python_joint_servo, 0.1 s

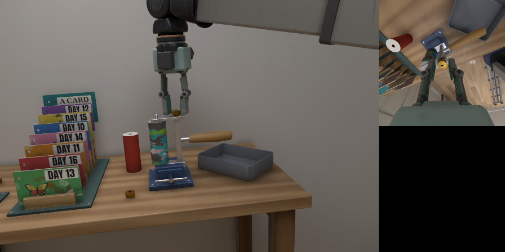R joints -42 101 221 220 0 -101 -111, 706 594 175, 0 0 -100, -45 -89 0, 30. Torso joints 542. Camera 10 642 299, 97 -11 -24, -12 -99 -6
arm.servo_j([-0.737, 1.761, 0.221, 0.220, 0.000, -1.760, -1.937])
arm.gripper.move(0.030)
torso.move(0.542)

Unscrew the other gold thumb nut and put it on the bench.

arm.servo_j([-0.737, 1.761, 0.221, 0.220, 0.000, -1.760, -1.265])
